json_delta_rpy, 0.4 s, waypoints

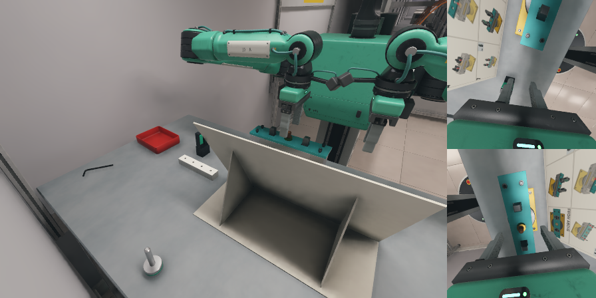R 435 -66 182, 0 -1 -100, 100 1 0, 82. L 437 130 196, 0 -1 -100, -99 -11 0, 36. Base. Camera 992 121 474, -66 -51 -55, -60 80 -2

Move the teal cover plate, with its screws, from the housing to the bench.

{"right": {"position": {"x": -1.1, "y": 0.0, "z": -36.2}, "rotation": {"roll": 0.0, "pitch": 0.1, "yaw": -0.5}}, "left": {"position": {"x": -1.5, "y": 8.5, "z": 0.4}, "rotation": {"roll": 0.0, "pitch": 0.1, "yaw": -6.0}}, "base": {"forward": -0.1, "left": 0.0, "turn_left": 0.0}}
